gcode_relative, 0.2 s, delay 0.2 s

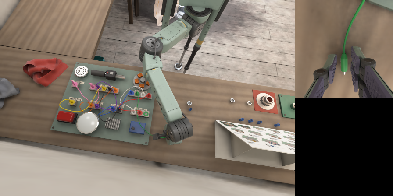R 844 -71 30, -1 1 -100, -96 -28 0, 23. Base. Camera 932 -192 772, -35 -1 -94, -12 99 4

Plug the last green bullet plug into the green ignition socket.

G4 P0
